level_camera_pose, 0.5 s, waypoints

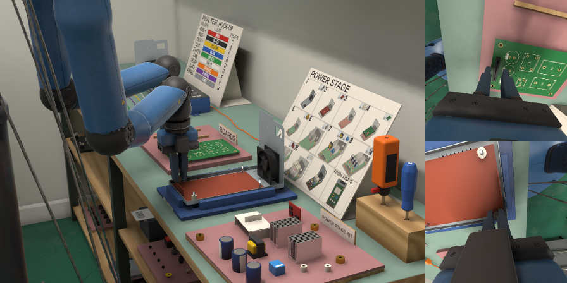R -104 650 1600, 0 100 0, -93 0 -36, 11. L -138 645 1830, 0 100 0, 92 0 39, 24. Base. Camera 704, -1 33 94, 100 3 0
R474662650500600500407500464011 L466661707500600500592500539024 B500500500

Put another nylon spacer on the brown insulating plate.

R474665650500600500407500464006
